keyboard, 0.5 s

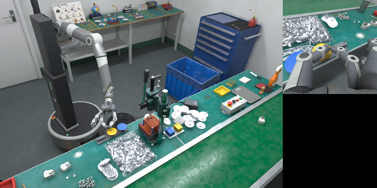R -206 1112 1042, 6 44 -90, -100 -3 -9, 0, tips 0 -13 176, 30 110 168, 0 10 178, -30 110 168. Base. Camera 1937, 2 62 79, 100 -3 0

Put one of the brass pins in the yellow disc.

> d7 f6 w9
